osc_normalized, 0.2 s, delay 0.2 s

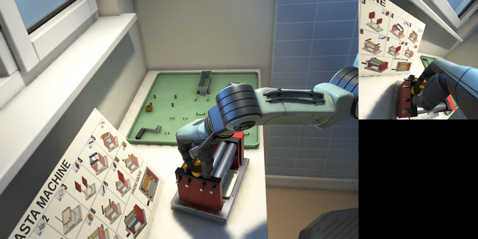R 268 607 155, 0 0 -100, 100 4 0, 16, tips 14 31 148, 22 80 150, 9 53 78, -14 51 69. Base. Camera -211 913 720, 70 -40 -59, -56 -82 -11

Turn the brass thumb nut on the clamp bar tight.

[0.000, 0.000, 0.000, 0.000, 0.000, 0.000, 0.68, 0.008, 0.002, -0.002, -0.003, -0.006, 0.000, -0.003, 0.002, 0.011, 0.000, -0.002, 0.008, 0.000, 0.000, 0.000]
